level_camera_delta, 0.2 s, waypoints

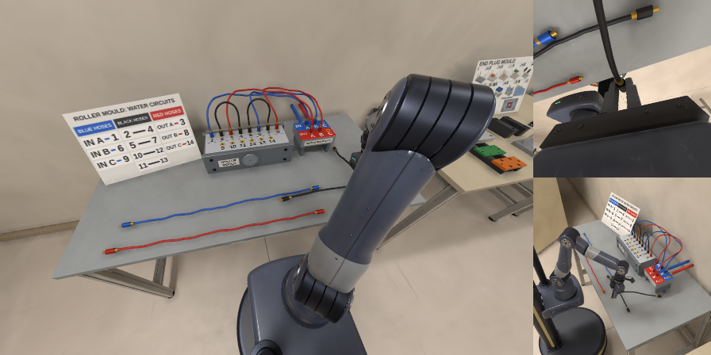R 344 508 390, 5 95 -29, 99 0 16, 15. Base. Head -11 50. Camera 1425, 0 77 64, 100 0 0

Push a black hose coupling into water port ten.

R450489489512499503485 B500500500
